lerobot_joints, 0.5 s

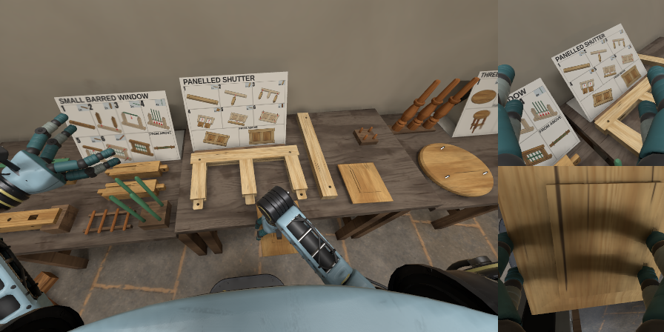R joints -9 9 -35 116 -4 -109 124, 297 -118 30, 0 -15 -99, 0 -99 15, 112, tips 19 -65 130, 19 64 130, -19 64 130, -19 -64 130. L joints -11 12 43 129 -87 74 -154, 436 317 361, 80 -60 -7, -60 -76 -25, 112, tips 19 66 131, 19 -66 131, -19 -66 131, -19 66 131. Torso joints 788. Base. Camera 123 -6 676, 56 -6 -83, -10 -100 0
{"right_j1.pos": -8.6, "right_j2.pos": 9.3, "right_j3.pos": -34.7, "right_j4.pos": 116.3, "right_j5.pos": -4.3, "right_j6.pos": -108.8, "right_j7.pos": 124.4, "right_grip.pos": 100, "right_thumb_x.pos": 18.7, "right_thumb_y.pos": -64.6, "right_thumb_z.pos": 130.3, "right_index_x.pos": 18.6, "right_index_y.pos": 63.9, "right_index_z.pos": 129.6, "right_middle_x.pos": -18.6, "right_middle_y.pos": 64.0, "right_middle_z.pos": 130.0, "right_ring_x.pos": -18.6, "right_ring_y.pos": -64.4, "right_ring_z.pos": 130.4, "left_j1.pos": -11.2, "left_j2.pos": 12.5, "left_j3.pos": 43.5, "left_j4.pos": 129.0, "left_j5.pos": -87.1, "left_j6.pos": 73.8, "left_j7.pos": -153.9, "left_grip.pos": 100, "left_thumb_x.pos": 18.6, "left_thumb_y.pos": 66.1, "left_thumb_z.pos": 131.0, "left_index_x.pos": 18.6, "left_index_y.pos": -66.1, "left_index_z.pos": 131.0, "left_middle_x.pos": -18.6, "left_middle_y.pos": -66.1, "left_middle_z.pos": 131.0, "left_ring_x.pos": -18.6, "left_ring_y.pos": 66.2, "left_ring_z.pos": 131.0, "t1.pos": 787.9, "forward.pos": 0.0, "left.pos": 0.0, "turn_left.pos": 0.0}

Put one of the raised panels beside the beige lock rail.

{"right_j1.pos": -2.9, "right_j2.pos": 7.8, "right_j3.pos": -33.4, "right_j4.pos": 110.1, "right_j5.pos": -2.2, "right_j6.pos": -107.9, "right_j7.pos": 123.1, "right_grip.pos": 87, "right_thumb_x.pos": 18.7, "right_thumb_y.pos": -38.3, "right_thumb_z.pos": 134.8, "right_index_x.pos": 18.6, "right_index_y.pos": 11.4, "right_index_z.pos": 129.4, "right_middle_x.pos": -18.6, "right_middle_y.pos": 12.5, "right_middle_z.pos": 130.7, "right_ring_x.pos": -18.6, "right_ring_y.pos": -11.9, "right_ring_z.pos": 131.3, "left_j1.pos": -11.2, "left_j2.pos": 12.5, "left_j3.pos": 43.5, "left_j4.pos": 129.0, "left_j5.pos": -87.1, "left_j6.pos": 73.8, "left_j7.pos": -153.9, "left_grip.pos": 100, "left_thumb_x.pos": 18.6, "left_thumb_y.pos": 66.1, "left_thumb_z.pos": 131.0, "left_index_x.pos": 18.6, "left_index_y.pos": -66.2, "left_index_z.pos": 131.0, "left_middle_x.pos": -18.6, "left_middle_y.pos": -66.2, "left_middle_z.pos": 131.0, "left_ring_x.pos": -18.6, "left_ring_y.pos": 66.2, "left_ring_z.pos": 131.0, "t1.pos": 787.5, "forward.pos": 0.0, "left.pos": 0.0, "turn_left.pos": 0.0}
